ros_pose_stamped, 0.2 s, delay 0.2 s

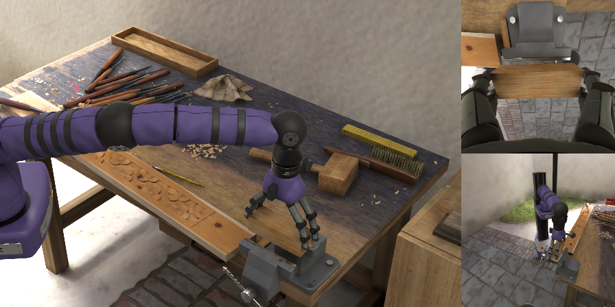R 711 -174 177, 0 0 -100, 71 -71 0, 126, tips 18 -79 143, 18 75 145, -18 75 145, -18 -78 144. Camera 484 -1341 1204, 8 81 -58, 100 -9 1
pose: {position: {x: 0.7112, y: -0.1744, z: 0.1769}, orientation: {x: -0.924, y: -0.383, z: 0.001, w: 0.001}}
gripper: {position: 0.1261}
thumb: {thumb_x: 0.0184, thumb_y: -0.0785, thumb_z: 0.1435}
index: {index_x: 0.0184, index_y: 0.0748, index_z: 0.1453}
middle: {middle_x: -0.0184, middle_y: 0.0752, middle_z: 0.1452}
ring: {ring_x: -0.0184, ring_y: -0.0784, ring_z: 0.1440}

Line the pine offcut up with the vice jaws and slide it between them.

pose: {position: {x: 0.7107, y: -0.1760, z: 0.1720}, orientation: {x: -0.925, y: -0.380, z: 0.002, w: 0.001}}
gripper: {position: 0.1221}
thumb: {thumb_x: 0.0184, thumb_y: -0.0722, thumb_z: 0.1460}
index: {index_x: 0.0184, index_y: 0.0622, index_z: 0.1495}
middle: {middle_x: -0.0184, middle_y: 0.0627, middle_z: 0.1494}
ring: {ring_x: -0.0184, ring_y: -0.0624, ring_z: 0.1498}
